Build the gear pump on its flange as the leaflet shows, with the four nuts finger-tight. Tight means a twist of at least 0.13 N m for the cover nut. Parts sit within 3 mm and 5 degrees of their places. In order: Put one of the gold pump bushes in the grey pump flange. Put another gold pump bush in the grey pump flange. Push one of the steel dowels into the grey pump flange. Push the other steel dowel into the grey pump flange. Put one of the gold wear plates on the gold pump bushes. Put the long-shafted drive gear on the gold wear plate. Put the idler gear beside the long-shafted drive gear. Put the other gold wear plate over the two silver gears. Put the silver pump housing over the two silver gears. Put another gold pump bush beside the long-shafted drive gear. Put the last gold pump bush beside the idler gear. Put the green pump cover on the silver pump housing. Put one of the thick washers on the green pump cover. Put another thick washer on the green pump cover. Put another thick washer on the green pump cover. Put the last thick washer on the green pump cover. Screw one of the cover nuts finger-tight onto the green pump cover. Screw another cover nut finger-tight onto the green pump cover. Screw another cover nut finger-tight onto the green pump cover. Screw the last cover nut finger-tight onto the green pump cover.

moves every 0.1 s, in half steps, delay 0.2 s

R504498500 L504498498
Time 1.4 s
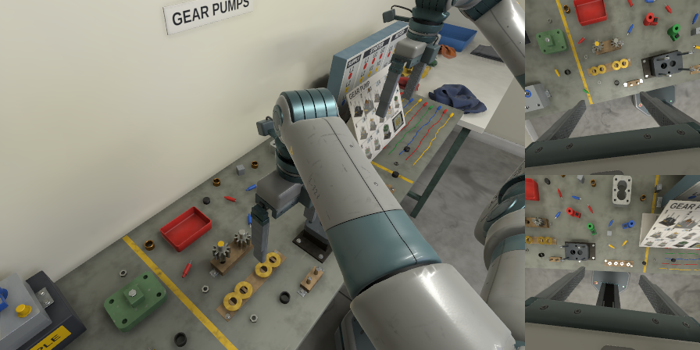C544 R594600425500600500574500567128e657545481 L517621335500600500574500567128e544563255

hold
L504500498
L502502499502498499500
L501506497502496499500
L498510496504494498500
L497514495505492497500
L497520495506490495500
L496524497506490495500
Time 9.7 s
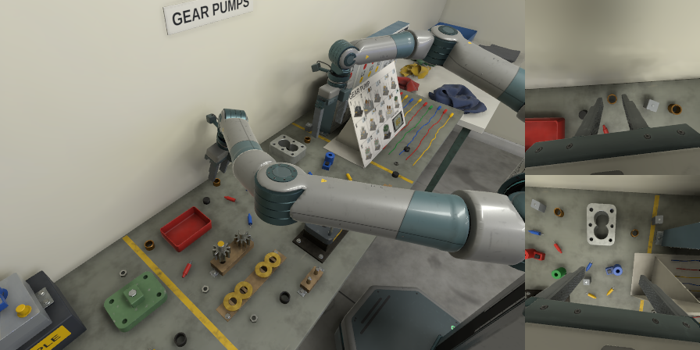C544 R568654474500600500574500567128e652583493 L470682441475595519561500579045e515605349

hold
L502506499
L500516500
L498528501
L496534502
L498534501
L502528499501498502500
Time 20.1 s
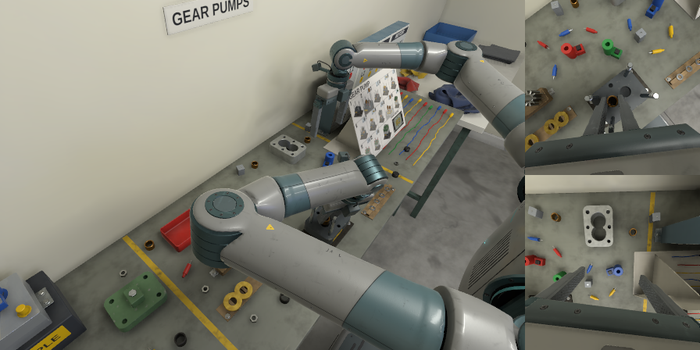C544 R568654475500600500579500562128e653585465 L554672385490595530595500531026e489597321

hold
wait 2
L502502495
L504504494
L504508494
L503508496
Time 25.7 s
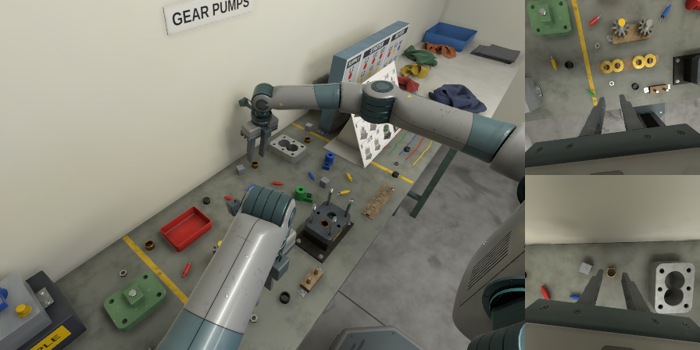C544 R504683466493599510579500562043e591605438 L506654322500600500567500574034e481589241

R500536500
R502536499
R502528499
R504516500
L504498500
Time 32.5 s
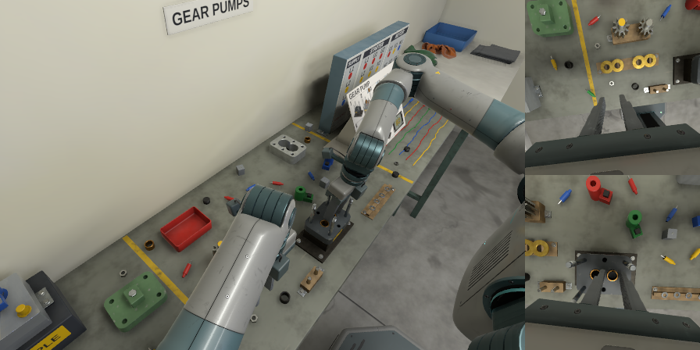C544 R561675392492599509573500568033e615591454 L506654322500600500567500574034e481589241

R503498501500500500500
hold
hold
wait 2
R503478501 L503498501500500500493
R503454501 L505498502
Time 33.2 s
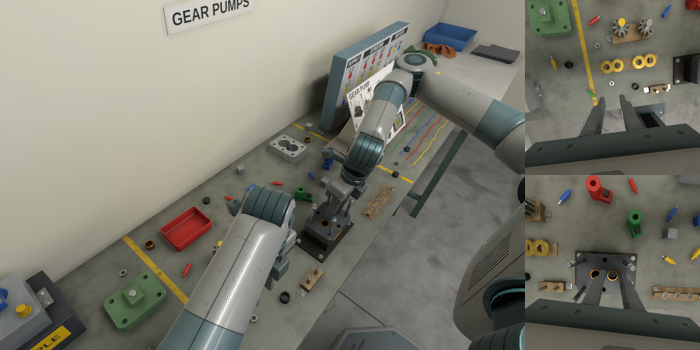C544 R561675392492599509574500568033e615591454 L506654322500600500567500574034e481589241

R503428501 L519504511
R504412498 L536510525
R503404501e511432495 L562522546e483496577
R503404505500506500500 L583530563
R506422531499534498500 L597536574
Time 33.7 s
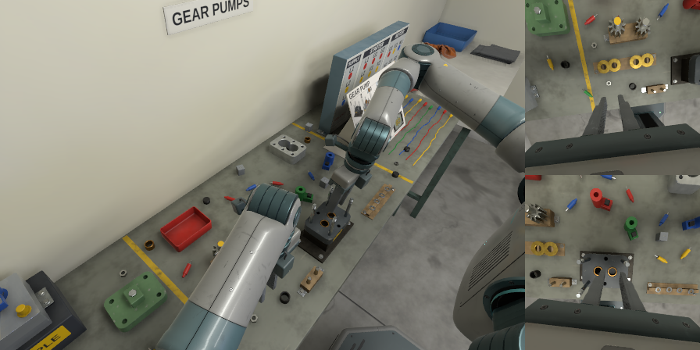C544 R561661392492599509574500568033e617582454 L511656325500600500567500574027e480589247

R509442557496566497500 L602540576
R512466583496592497500 L603544578
R514482595497602499500e559490523 L602548576
R515494601497606499500e559494521 L599552573
R514498600496606500500 L591556567
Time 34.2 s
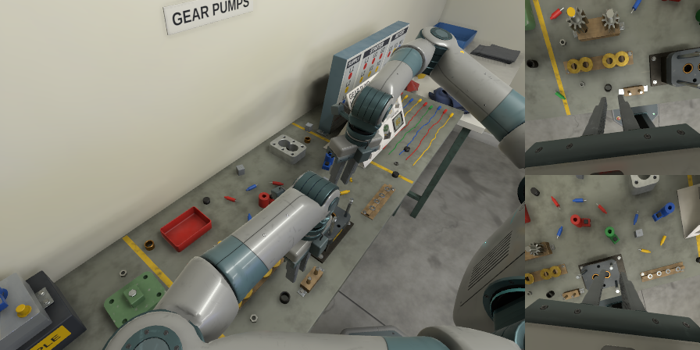C544 R563649407498600509598500519033e626574457 L533667343499600499567501574027e477592278

R514500600496606502500 L573554552
R511500599496606502500 L550548536
R511502599498606501500 L526532519
R510504597498606501500e546508514
R508506598499606503500e543506511
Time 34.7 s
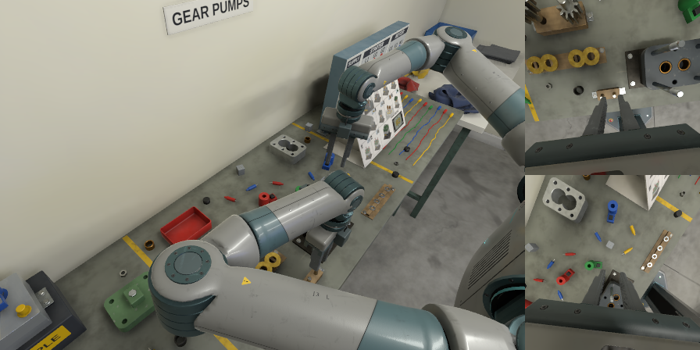C544 R565650429504600504582499442033e638575461 L546677353500600499567501574027e481600300

R508506598500606504500
R509506600500608504500
R508506600500608504500
R507508599500606504500
R507508599502606504500e522508505
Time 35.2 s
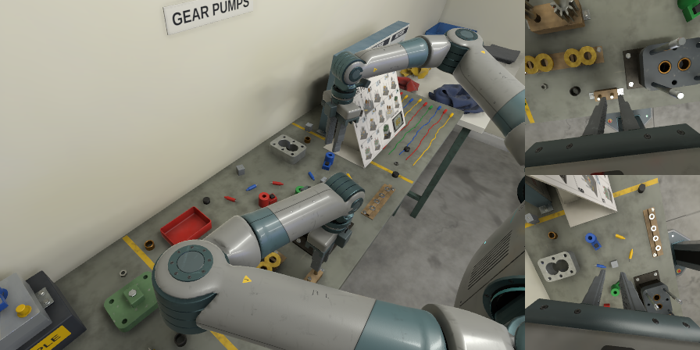C544 R567651451503600500514499401033e648577463 L546677353500600500567500574027e481600300

R506508597502604504500e517504503
R507508594504600503500
R507508581504584503500
R504504560504566503500
R503502534504540503500
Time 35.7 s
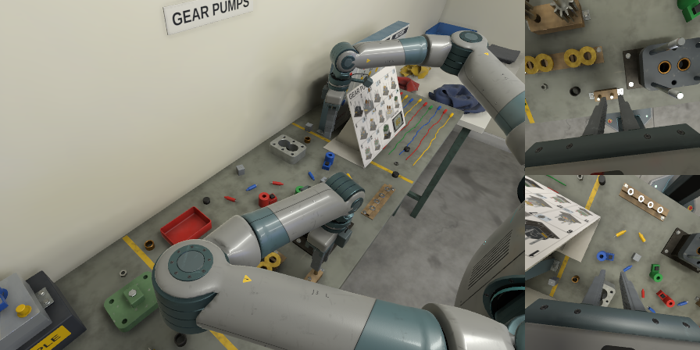C544 R568654471501600499445499417033e652579464 L546677353500600500567500574027e481600300

R502500514503518501500
hold
hold
hold
hold
hold
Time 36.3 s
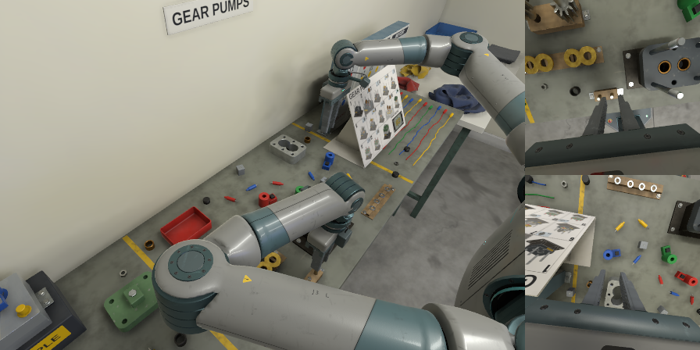C544 R568654474500600500435500424033e653579465 L546677353500600500567500574027e481600300

R499496494 L500500496
R498496492 L499500494
hold
hold
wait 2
L501508497
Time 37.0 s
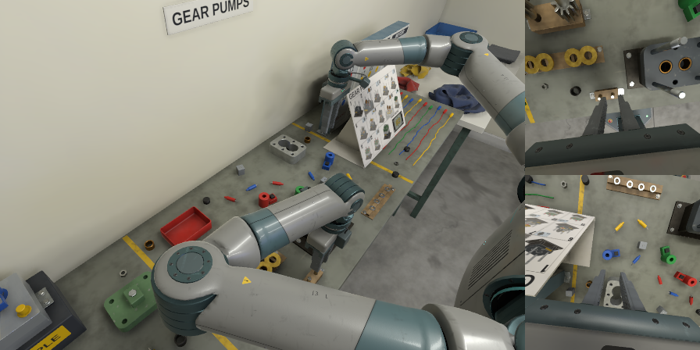C544 R568654474500600500435500424033e653579464 L545677352500600500567500574027e481600299

L501520497e500508500
L501534497
L501542497
L501542497
L499534498
L499522498
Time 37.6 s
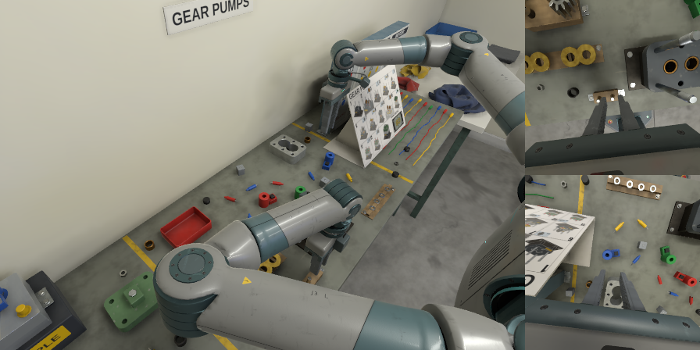C544 R568654474500600500435500424033e653579464 L546683352500600499567500574027e481605299

hold
hold
hold
L501498497502500499473
hold
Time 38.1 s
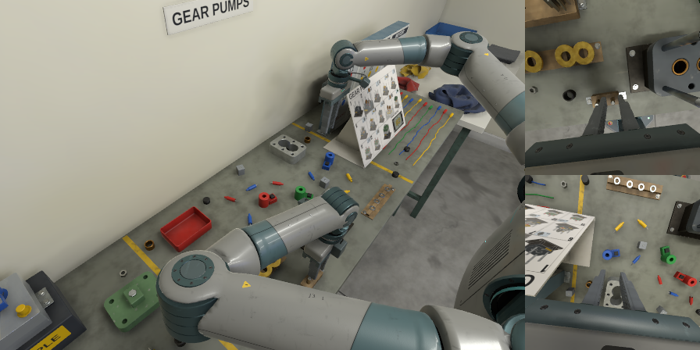C544 R568654474500600500435500424033e653579464 L545687352500600500567500574027e481607299

hold
hold
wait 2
L501478497
L501454497
L501426497
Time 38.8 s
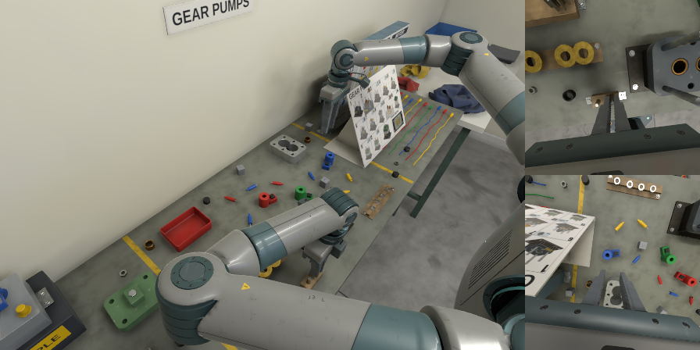C544 R568654474500600500435500424033e653579464 L545686352500600500567500574008e481606298

L502406499
L503388507
L504378518
L506376537
L510380553e524414542
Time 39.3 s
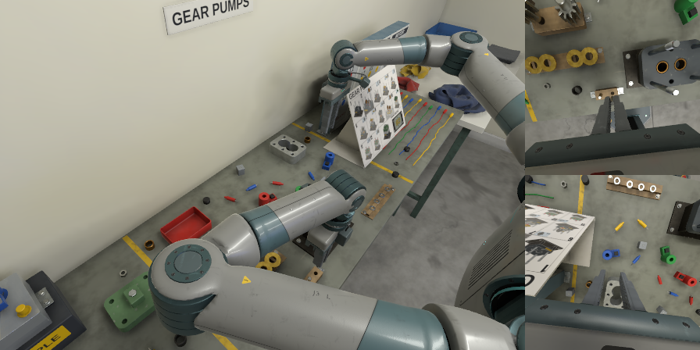C544 R568654474500600500435500424033e653579464 L546666354500600501567499574008e481592299

L513394575
L516410594
L516434610
L519456619
L519484626
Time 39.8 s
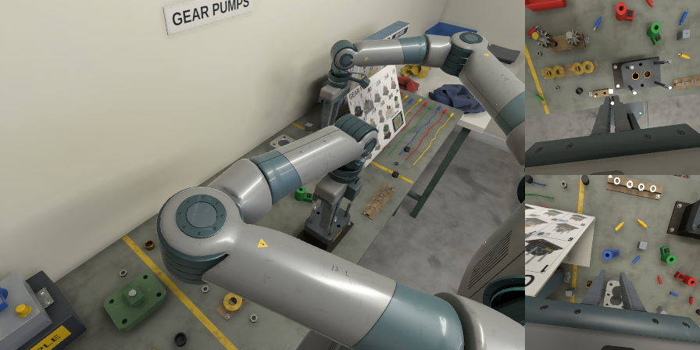C544 R568654474500600500435500424033e653579464 L548646368500600500567500574008e487577312

R501498497 L520510621
L515548592
L507580557
L502602523e505562524
L498606505
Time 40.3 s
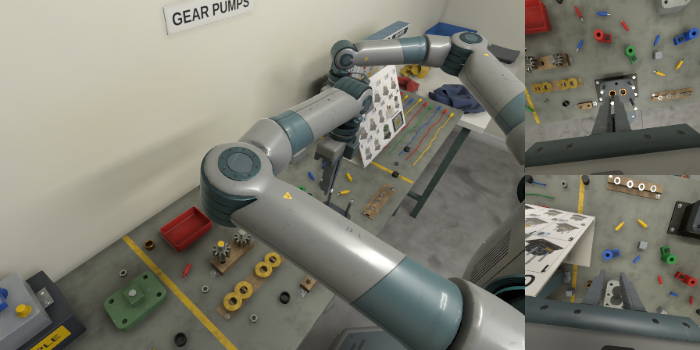C544 R568654474500600500435500424033e653579464 L552649394500600499567500574008e496581329

L499594498
L501574497
L501546497
hold
hold
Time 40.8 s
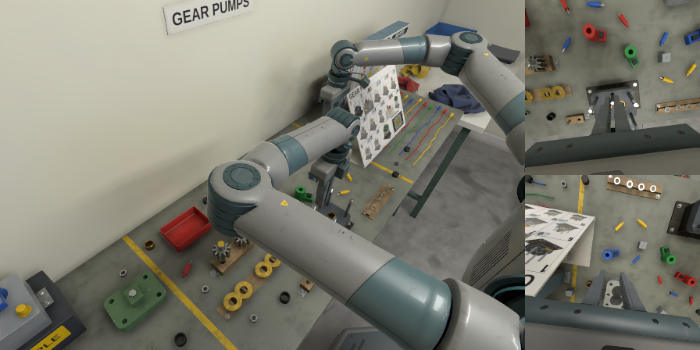C544 R568654474500600500435500424033e653579464 L551667395500600500567500574008e496592331

hold
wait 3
L501500497
L501504497
L500508496
L498510496
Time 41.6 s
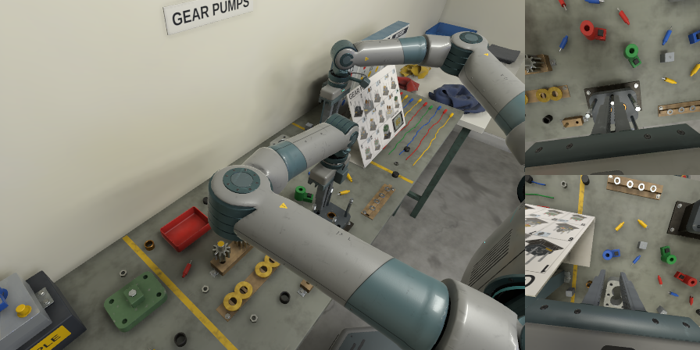C544 R568654474500600500435500424033e653579464 L552669395500600500567500574008e496593331

L498510496
L501510497
L501510497
L501512497
L501516497
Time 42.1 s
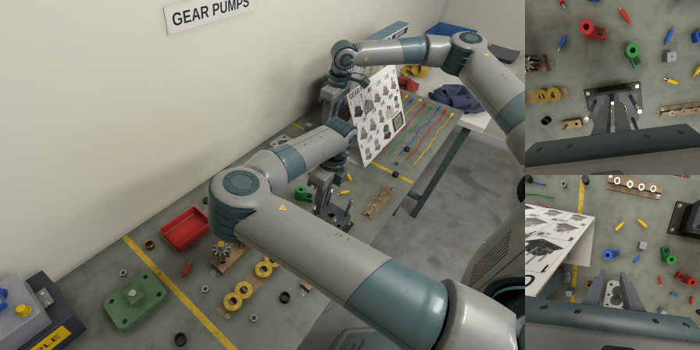C544 R568654474500600500435500424033e653579464 L551671395500600500567500574008e496594331

L501516497
L501520497
L499498498
hold
hold
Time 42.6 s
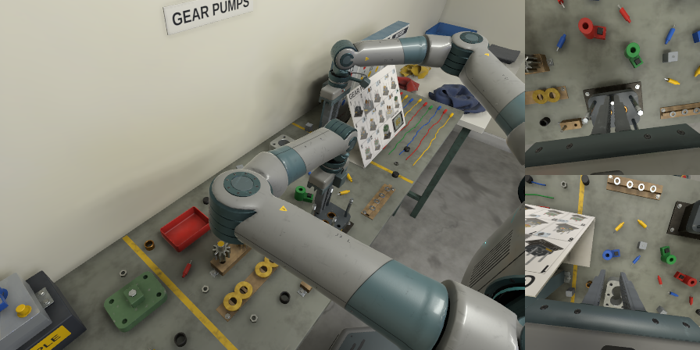C544 R568654474500600500435500424033e653579464 L551672395500600500567500574008e496595331

L501494497
hold
hold
L501498497
hold
hold
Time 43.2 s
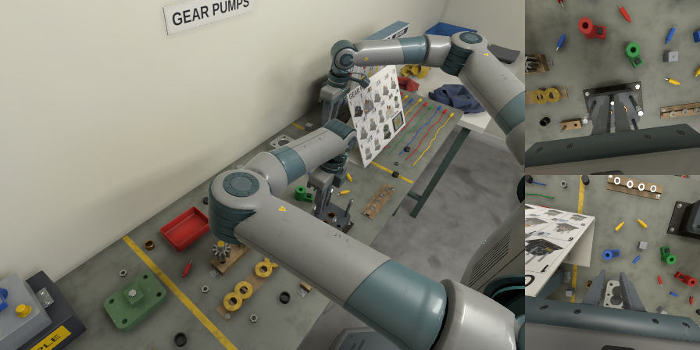C544 R568654474500600500435500424033e653579464 L551672395500600500567500574008e496595331

hold
L501498497500500500510
L501496497500500500508
hold
L500496496
hold
L500494496
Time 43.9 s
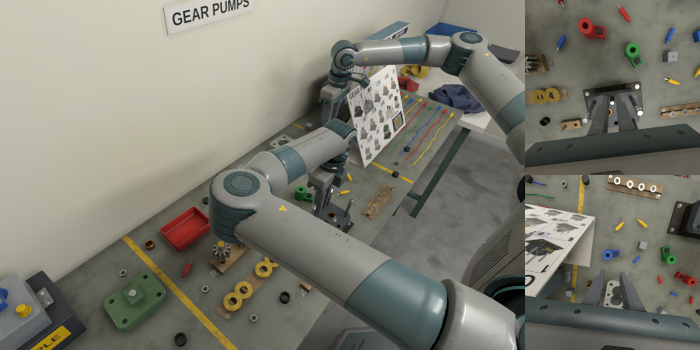C544 R568654474500600500435500424033e653579464 L552672395500600500567500574016e496595331

L501490497
L501484497
L501478497
L501476497
L501478497
L501482497
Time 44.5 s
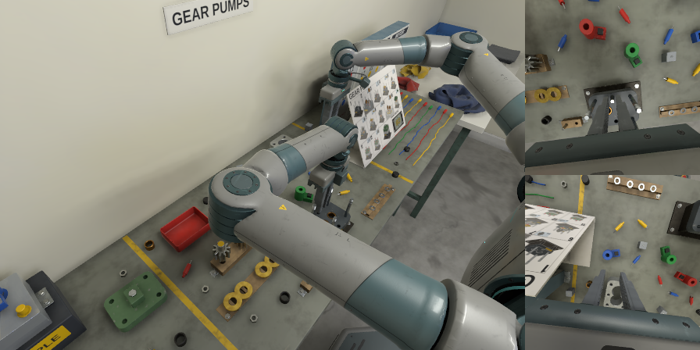C544 R568654474500600500435500424033e653579464 L552669395500600500567500574016e496593331

hold
hold
hold
L498500496500500500484
hold
